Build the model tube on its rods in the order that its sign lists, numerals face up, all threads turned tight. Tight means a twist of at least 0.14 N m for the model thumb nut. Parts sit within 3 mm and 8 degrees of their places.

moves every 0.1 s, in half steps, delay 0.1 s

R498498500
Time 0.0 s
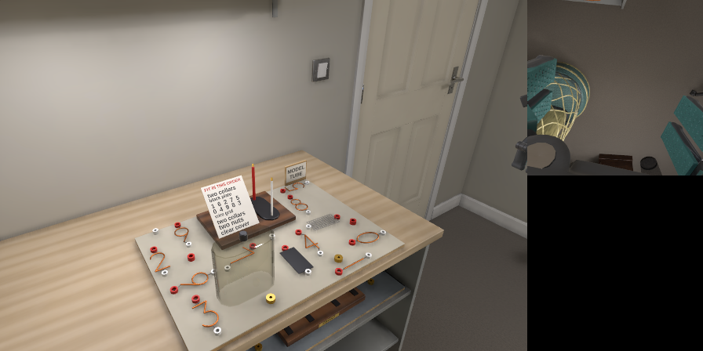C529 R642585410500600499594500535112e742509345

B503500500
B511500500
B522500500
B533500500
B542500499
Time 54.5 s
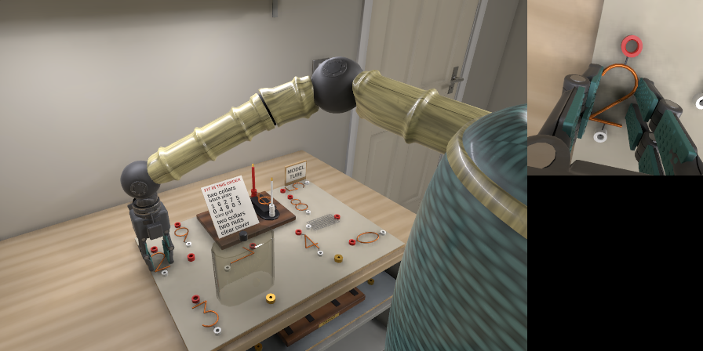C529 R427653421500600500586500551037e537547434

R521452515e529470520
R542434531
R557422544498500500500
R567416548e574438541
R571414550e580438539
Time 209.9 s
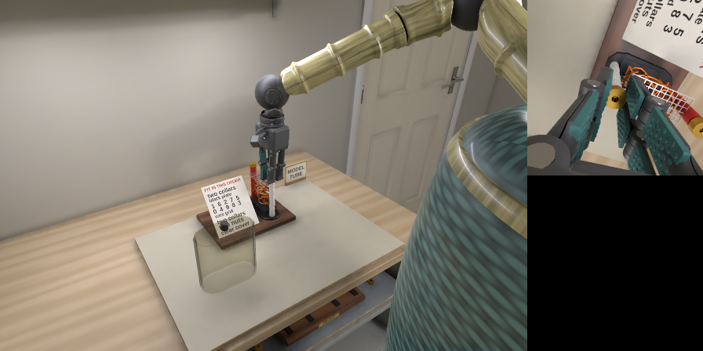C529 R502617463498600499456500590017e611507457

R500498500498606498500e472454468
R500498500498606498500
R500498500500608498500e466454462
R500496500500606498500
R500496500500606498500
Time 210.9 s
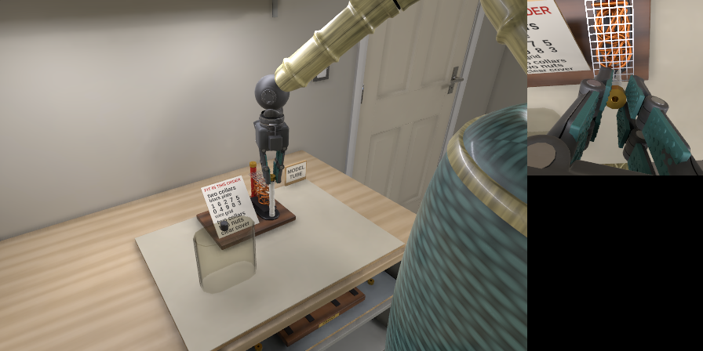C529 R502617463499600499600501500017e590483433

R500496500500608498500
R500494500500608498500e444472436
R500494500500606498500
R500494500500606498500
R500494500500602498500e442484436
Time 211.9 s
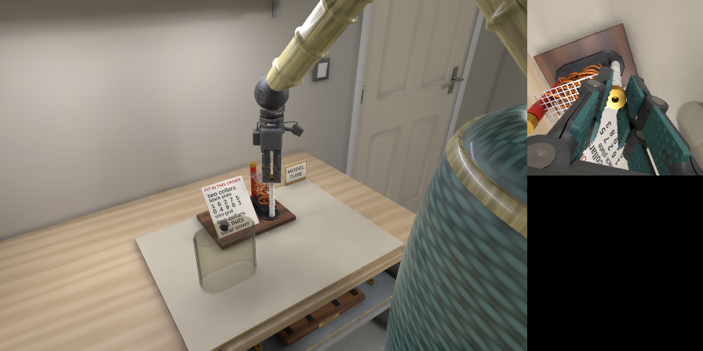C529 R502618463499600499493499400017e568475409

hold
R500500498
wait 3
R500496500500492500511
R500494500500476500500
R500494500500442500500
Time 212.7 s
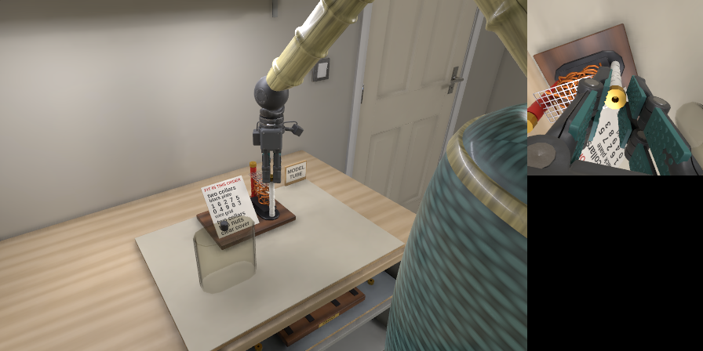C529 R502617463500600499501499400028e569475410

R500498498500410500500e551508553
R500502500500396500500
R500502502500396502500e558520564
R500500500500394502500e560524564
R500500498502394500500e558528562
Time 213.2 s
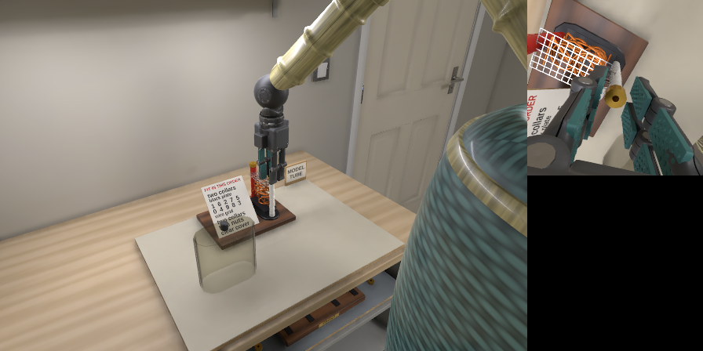C529 R501617463499600499581500442028e584479426

R500500498502394500500
R500500500500396500500
R500500500500394500500e550542559
R500502500500394500500
R500502500500394502500e547546553
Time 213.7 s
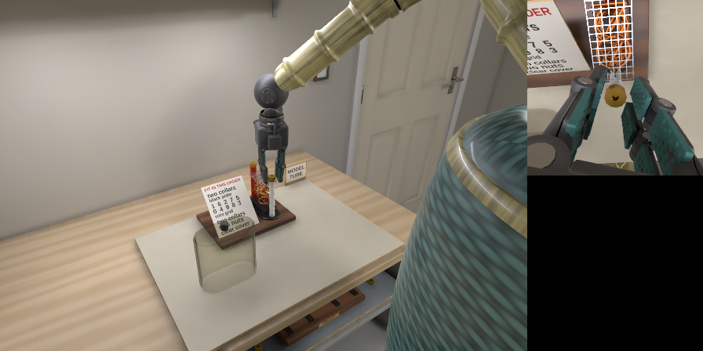C529 R501617463499600499596501529028e595486439

R498500498500396502500
R498500498500394500500e539548546
R500500500502394500500
R500502500502394500500e534550540
R500500498500394500500
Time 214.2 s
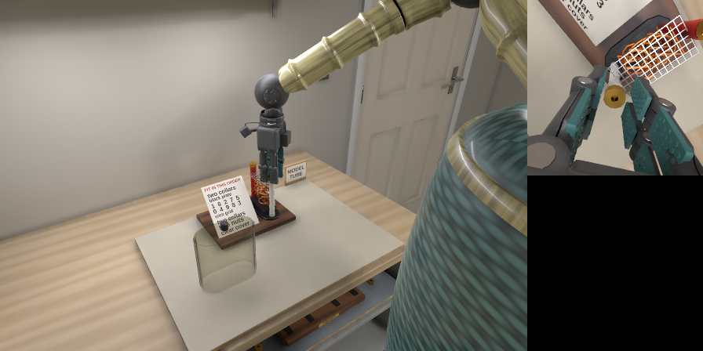C529 R502617463499600499517501599028e608502454

R500500500500394500500e526548532
R500500500500394500500
R498502498500394500500e520546527
R498500500500394502500
R500500500500392502500e519544523
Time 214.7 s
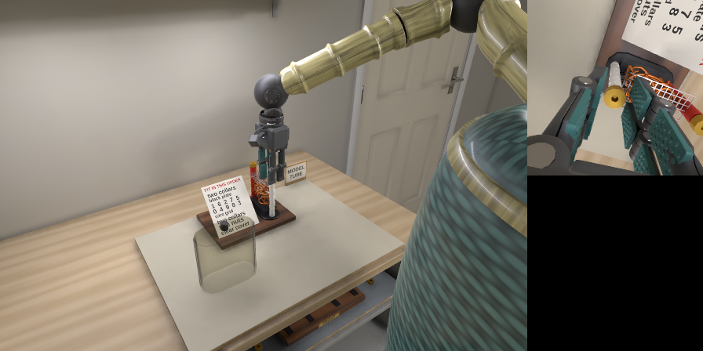C529 R501617463499600498426501567028e613514462

R500500498502392500500
R500502498502394500500e513540519
R498500498500394500500
R500500500500394500500e511536515
R500500500500402502500
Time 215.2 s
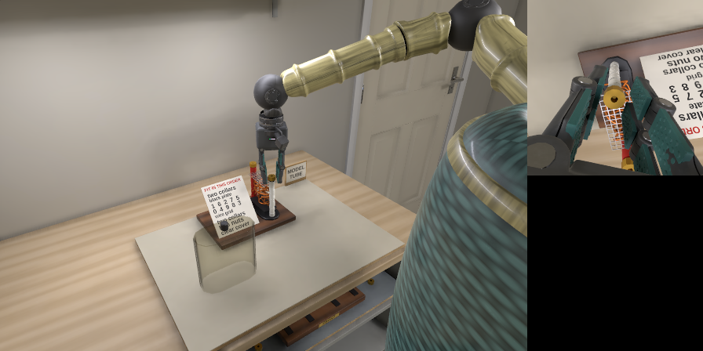C529 R501617463500600499404499472028e617524466

R500500500500438502500
R500500500500478500500
hold
R498500498
hold
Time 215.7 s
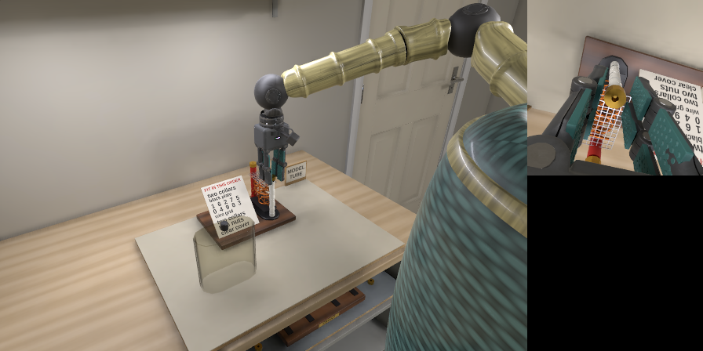C529 R502617463500600498415499447028e618526467

hold
R500500500500510500472e502504502
R500500500500524500500
R500500500500554500500
R500498498500586500500e493474490
R498498498500602498500
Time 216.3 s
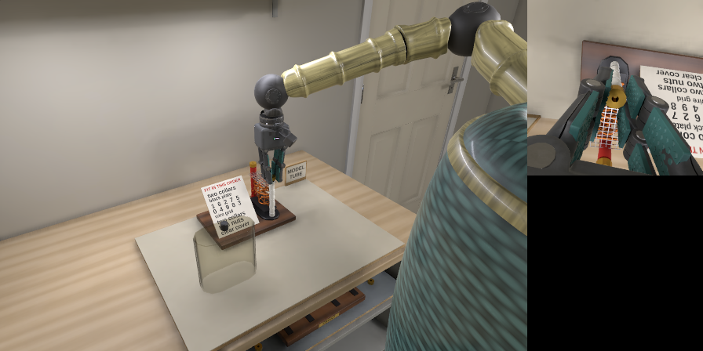C529 R502617463499600498403499475017e617524466

R500498500500606498500e487464483
R500498500500606498500
R500498500500608498500e485462481
R500498500500608498500
R500498500498608500500e481458477
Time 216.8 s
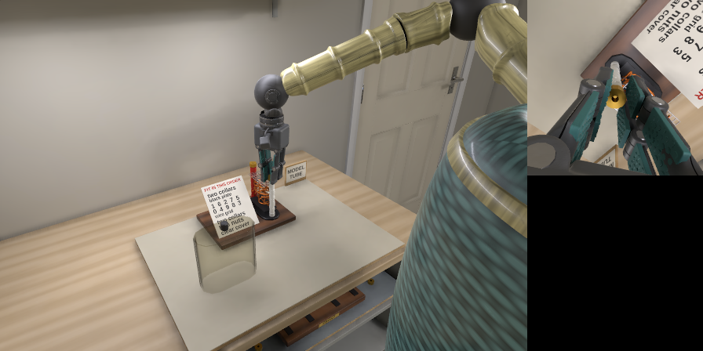C529 R502617463500600499427501569017e613513461

R500498500500606498500e482458475
R500498500500608498500
R500498500500608498500e474452468
R500498500500608498500
R500496500500608498500e470452464
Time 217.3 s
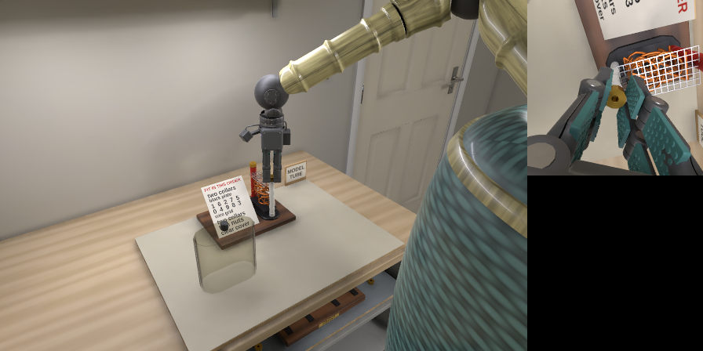C529 R502617463499600498520502598017e606501453

R500496500500606498500
R500496500500606498500
R500496500500608498500e459452451
R500496500500608498500
R500496500500608498500e455456447
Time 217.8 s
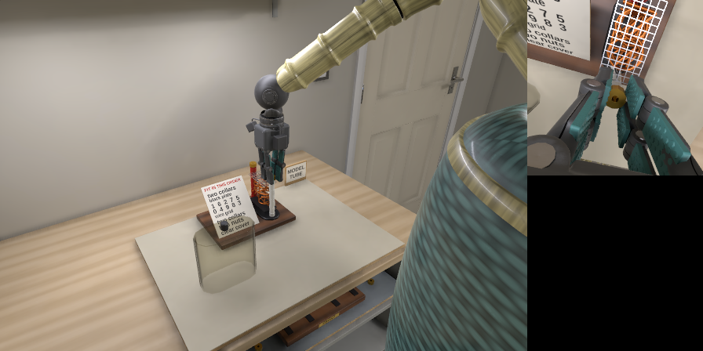C529 R502617463499600498594501534017e596488441

R500496500500606498500
R500496500500606498500
R500496500500608498500e446464439
R500494500500606498500
R500494500500606498500e444472436
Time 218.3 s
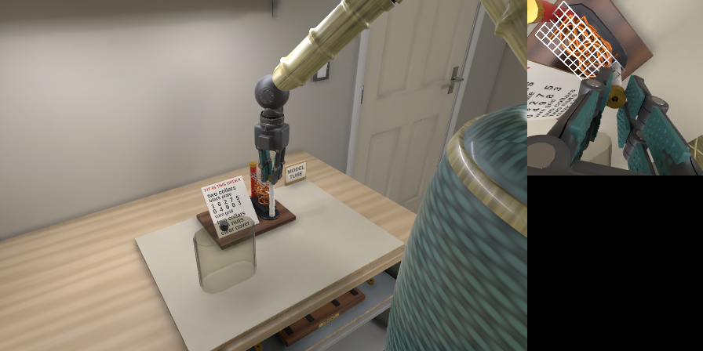C529 R502617463499600498579500438017e583479426

R500494500500608498500
R500494500500608498500e440482432
R500494500500602498500
R500494500500566498500
R500494500500524498500
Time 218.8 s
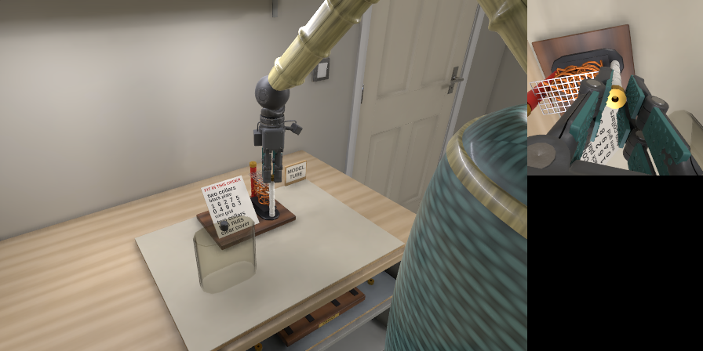C529 R502618463499600498494498400017e569475410

hold
R500494500
R500494500502498500511
R500494500502492500500
R500496498500480500500e515500515
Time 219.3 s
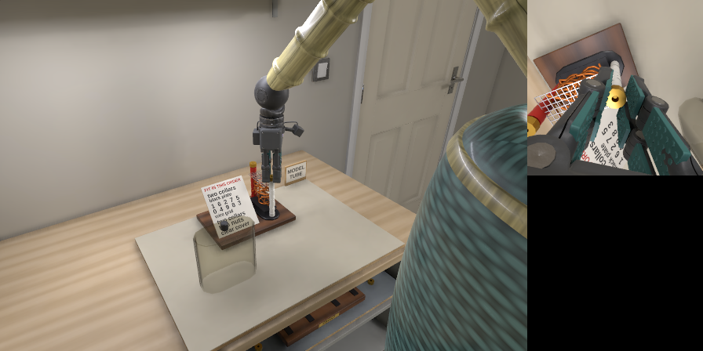C529 R501617463499600499491499400027e568474409

R500502498500446500500
R500502500500412500500e551510555
R502502500500396500500
R500500500500392502500e562522566
R500500500500394502500
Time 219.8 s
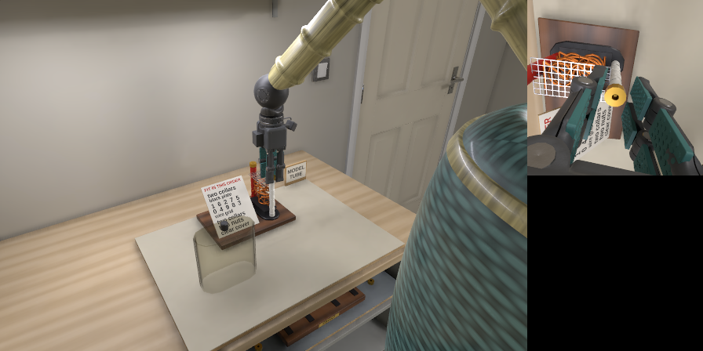C529 R502617463499600499556499417028e581478423

R500500500502394502500e558530564
R500502500502394502500
R500502500500394502500e554540561
R500500498500394500500
R500500500500394500500e549546557
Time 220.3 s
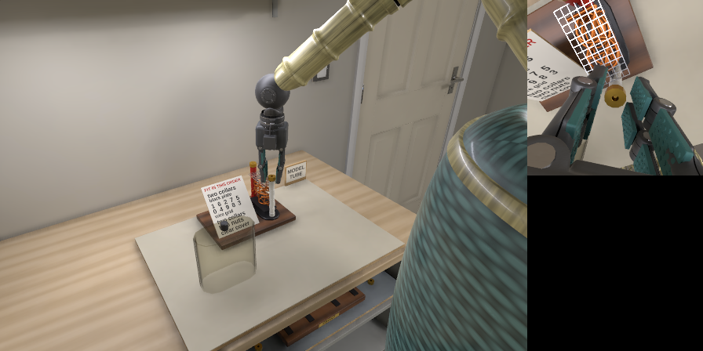C529 R502617463498600498600502504028e596487439

R498500498500394502500
R500502500500394502500e543550551
R500502500502394502500
R498500500502392502500e536550540
R498500498502394502500
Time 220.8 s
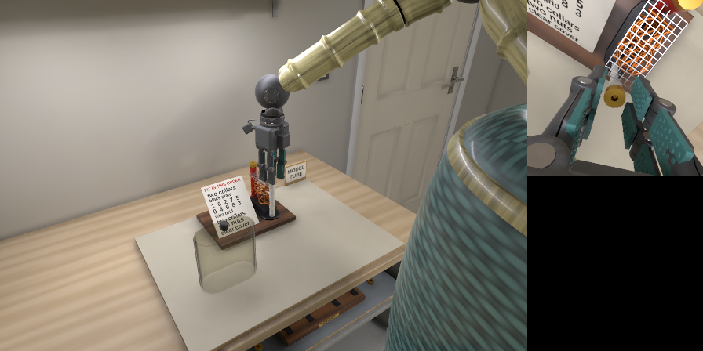C529 R502617463499600498549503587028e607500453

R500500498500394500500e528550536
R500500498500392500500
R500502500500392502500e522548529
R500500500502394502500e522546527
R500500500502394502500
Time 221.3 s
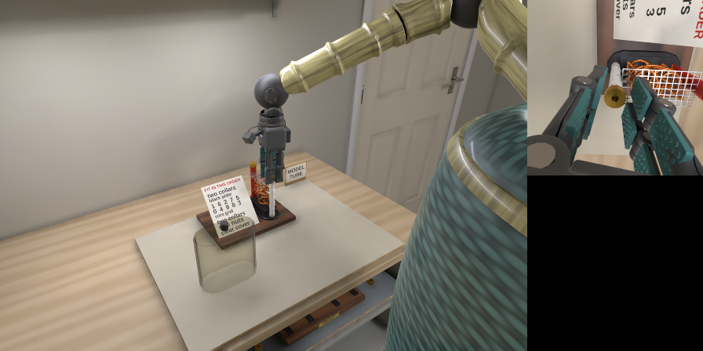C529 R502617463499600497451502587028e613513461

R500500498500394502500e515542521
R500500498500394500500
R500500500502392500500e511540517
R498500498502392502500
R500502500500392502500e511536515
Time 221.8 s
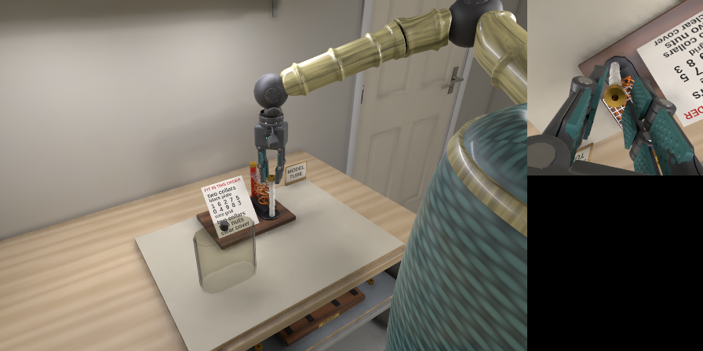C529 R502617463500600498400500505028e617524466

R500500500500398502500e509534515
R498500500500436502500
R500500498500476500500
R500500498
hold
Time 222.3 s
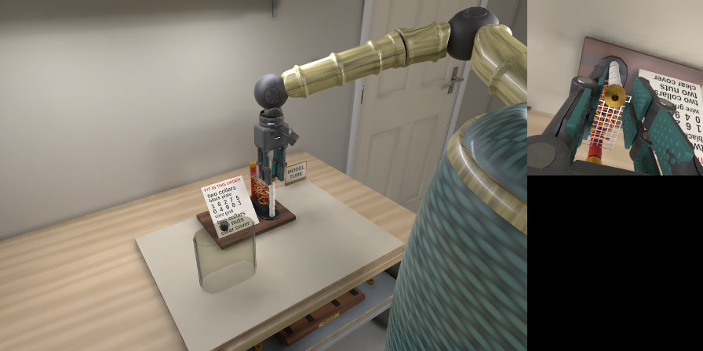C529 R502617463500600498415499447028e618528468

hold
hold
R500498500502508500472
R500498500500524500500
R498498498500556500500e496486494
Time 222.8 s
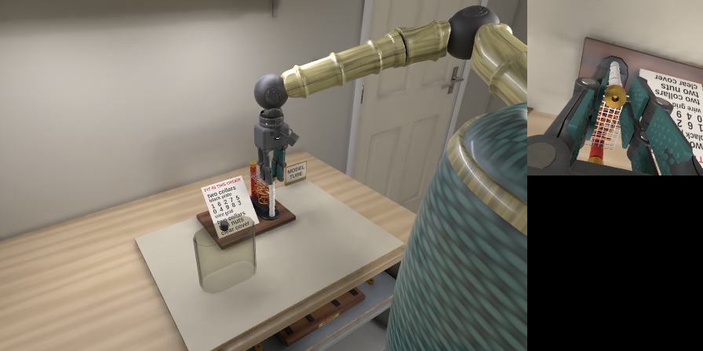C529 R502617463500600498411499455018e618527467

R498500498500586498500
R500500500500600498500e489470487
R500498500500606498500
R500498500500608498500e487464483
R500498500498608498500
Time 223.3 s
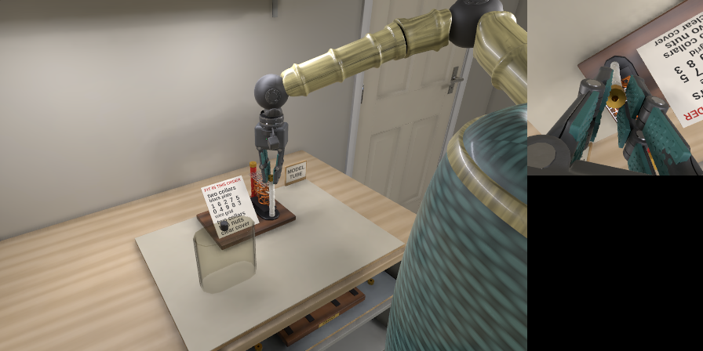C529 R502617463500600498410500544017e615519464

R500498500498606498500e483460481
R500498498500606496500e481460479
R500498498500606496500
R500498498500608498500e478454473
R500498498500606498500
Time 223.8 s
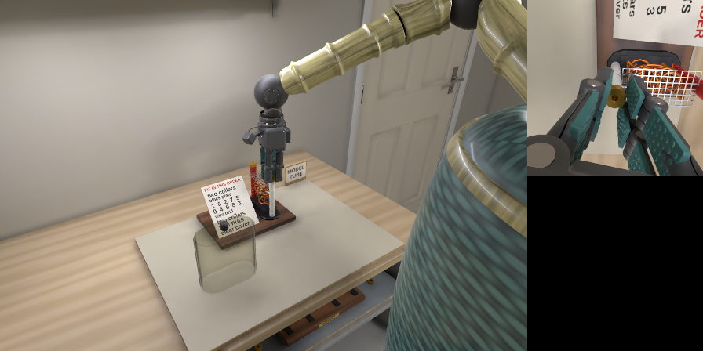C529 R502617463499600498489502599017e610507458

R500498500498608498500e472454468
R500498500498608496500e470456466
R500498498500608496500
R500496498500608498500e465450458
R500496498500606498500
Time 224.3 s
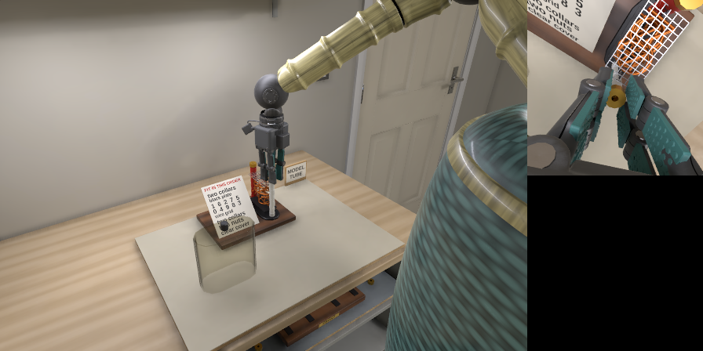C529 R502617463499600497579502561017e602495448

R500496500500606498500e459454451
R500496498500606496500
R500496498500608496500e451458445
R500496498500606496500
R500496500500606498500
